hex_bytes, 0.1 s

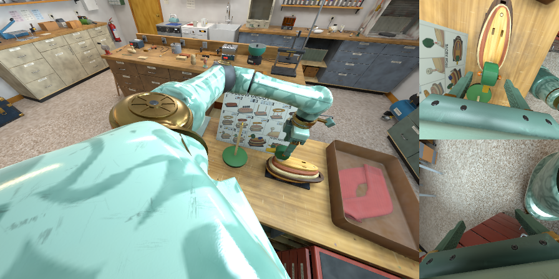R 104 748 -403, -25 89 -38, -25 31 92, 110. L 316 443 359, 1 100 -1, -35 -1 -94, 70. Base. Head 69 48. Camera 1482, 0 75 66, 100 0 0

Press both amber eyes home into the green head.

8008008008008008000007FB80480E8008008005CD800800800800800
